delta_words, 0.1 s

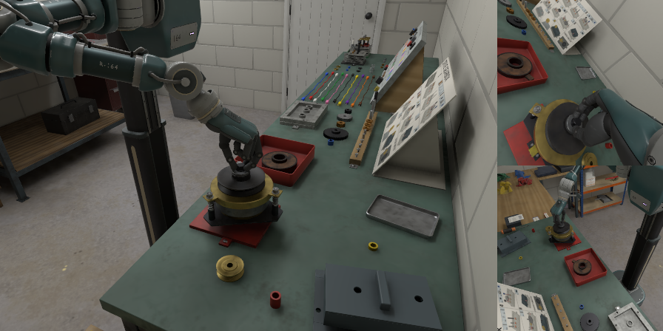R -26 374 645, 0 100 0, 100 0 3, 12, tips 13 32 124, 24 58 124, 7 60 126, -11 43 56, -22 41 51. Base. Camera 534, -1 51 86, 100 2 0

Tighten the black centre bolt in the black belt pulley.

R left 1 down 1 cw 19 close 12t504514496i499496499m499490495r500500500l500500500 B500500500
